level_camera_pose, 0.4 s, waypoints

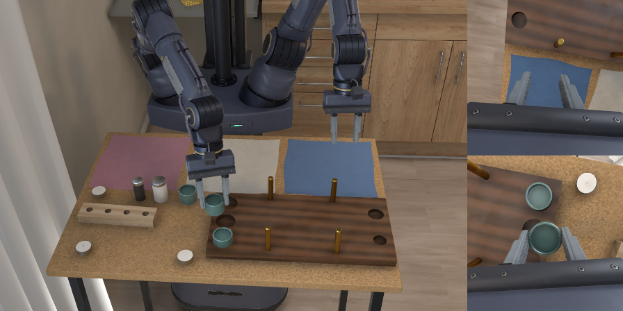R -77 931 1027, 5 95 -30, -98 0 -18, 47. L 253 849 1161, 0 97 -26, -100 0 1, 43. Base. Camera 1026, -2 61 79, 100 3 0
R481733507505595470402500482047 L563712540500597474400500501043 B500500500

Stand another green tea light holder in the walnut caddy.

R487735507506595470402500480041
